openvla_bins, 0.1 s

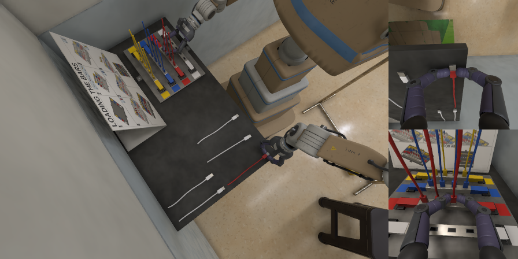R -121 -349 923, -73 64 25, -61 -77 20, 7, tips 0 -11 145, 0 12 146. L 296 107 861, -19 37 91, 59 78 -20, 9, tips 0 12 130, 0 -13 131. Base. Camera 860, 0 -25 -97

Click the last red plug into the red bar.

128 128 130 128 128 128 0 128 128 128 128 128 128 128 128 128 128 128 128 0 128 124 126 128 133 125 128 128 128
